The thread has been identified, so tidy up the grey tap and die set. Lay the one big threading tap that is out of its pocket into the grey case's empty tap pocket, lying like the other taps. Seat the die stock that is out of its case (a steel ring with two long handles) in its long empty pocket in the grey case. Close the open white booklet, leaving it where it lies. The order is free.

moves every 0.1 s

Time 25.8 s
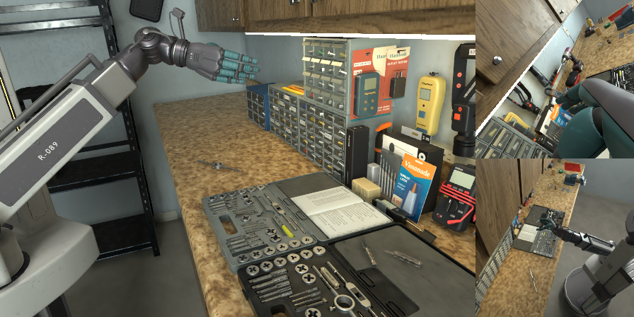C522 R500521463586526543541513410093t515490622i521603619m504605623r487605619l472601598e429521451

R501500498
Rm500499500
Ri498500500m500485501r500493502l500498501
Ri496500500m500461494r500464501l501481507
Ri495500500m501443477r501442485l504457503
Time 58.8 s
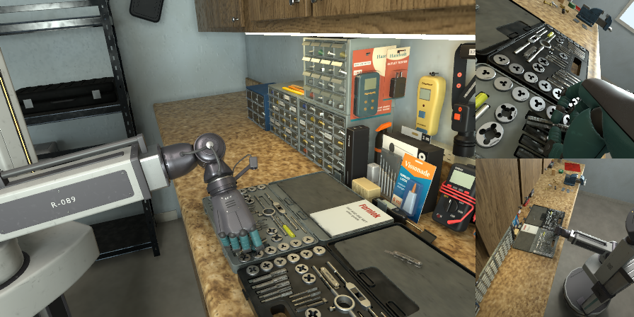C522 R495612398514599504526500404000t516538604i522555604m507533570r492528565l483531557e453566415

Rr500500501
Rt500498500i502500499r500500499
Rt500498500i501501500r500500499
Rt500496500i499505501m500501505r500500503l500500502
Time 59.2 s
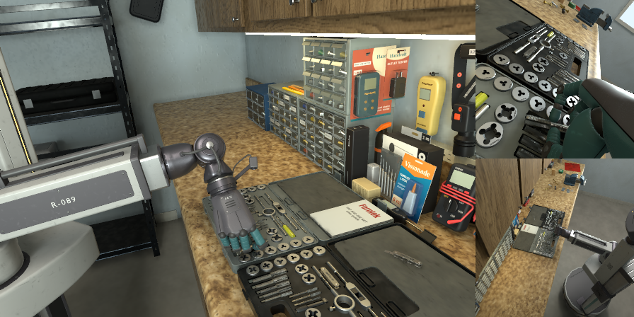C522 R495612398514599504526500404000t517536604i525556603m507533570r492528565l483531557e453566415

Rt500495500i496507502m500502509r499501506l500500505
Rt501497499i495505501m500502509l500499507
Rt501500500i495504501m500502508l500501508
Rt501502500i496502501m500502507r500501503
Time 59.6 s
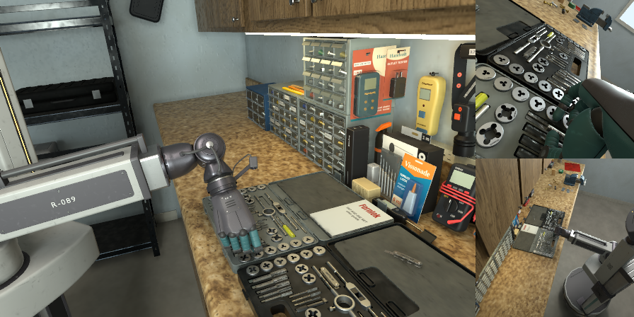C522 R495612398514599504526500404001t517532604i521562604m507535580r492529572l483530564e453566415

Ri496502500m500501506r500501503l500501504
R500501499m500501504r500501503l500500504
Rr500501503l500501503
Ri498501501
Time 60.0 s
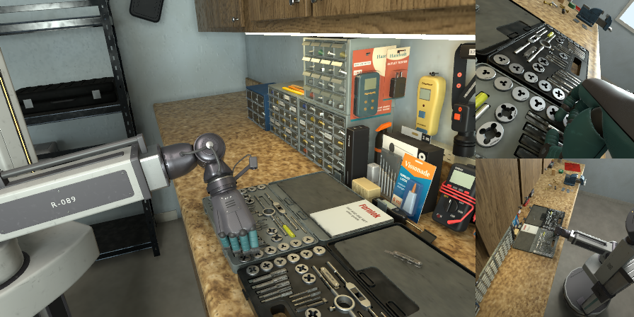C522 R495612398514599503526500404001t518533604i518563604m507536586r492531576l482531568e453566415

R501500499l500501502
R501494499r500500501l500501502
R500485499t500498500i497503501
R500471498500501497500t499494500i498505500
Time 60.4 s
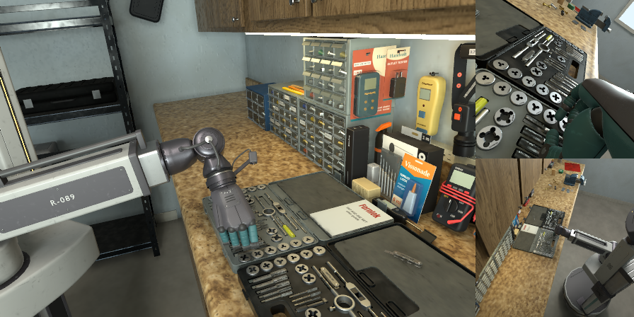C522 R495608399515599504526500403003t518533604i518565605m507536586r492531578l482532570e453564415

R499459498499501493500t500491501i499507500
R499450499499500490500t499490501i499509500
R499449499499500489500t499490502i499510500
R499459499499500491500t498491502i498509501
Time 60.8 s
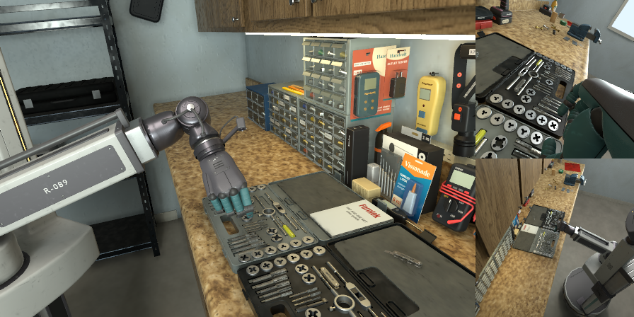C522 R495587398528596502525495403021t517520606i517576605m507536586r492531578l482532570e448550416

R500474499499500495500i499506501
R501488499
R501497499500500499500
R500500498t500499500
